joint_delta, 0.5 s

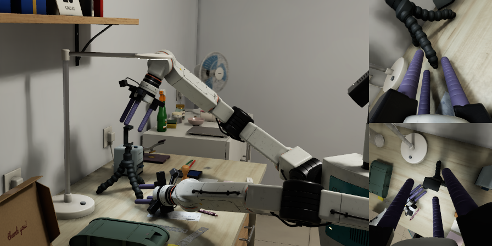R joints -20 109 -126 74 57 120 -61, 568 -637 1014, 48 -4 -88, 27 -94 19, 70. L joints 103 -22 71 60 65 3 18, 564 -525 783, 23 -93 -27, -88 -8 -48, 45. Torso joints 411. Camera 1252 956 1372, -49 -85 -20, -87 49 3

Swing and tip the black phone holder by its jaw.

R487494504508505480514500 L439492566464691554191500 T498
